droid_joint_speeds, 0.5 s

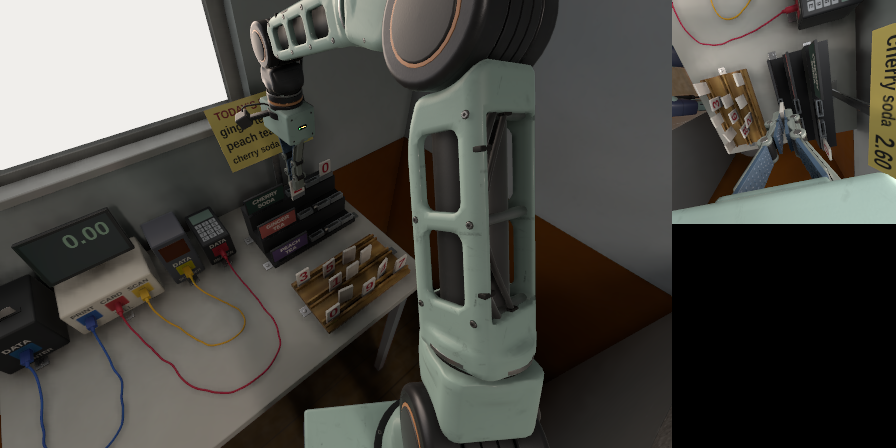R joints 1 32 28 84 -16 68 -95, 544 169 214, 0 0 -100, 82 57 0, 4. Torso joints 342. Base. Head -5 48. Camera -2 128 665, 67 -6 -74, -9 -100 0

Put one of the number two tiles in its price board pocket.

[-0.19, 0.47, -0.08, -0.84, -0.10, 0.37, -0.03, 1.00, 0.000, 0.000, 0.000, 0.000, 0.00, 0.00]
